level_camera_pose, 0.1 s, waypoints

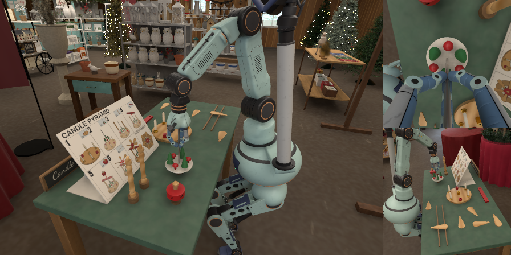R -41 475 747, 0 100 0, -70 0 71, 3, tips 0 -9 146, 8 5 146, -9 5 147. Base. Camera 624, 1 47 88, 100 -2 0
R490619437500600500430500571003t500500500i500500500m500500500 B500500500

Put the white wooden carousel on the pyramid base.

R490619437500600500430500571000t500510494i487493492m514492491
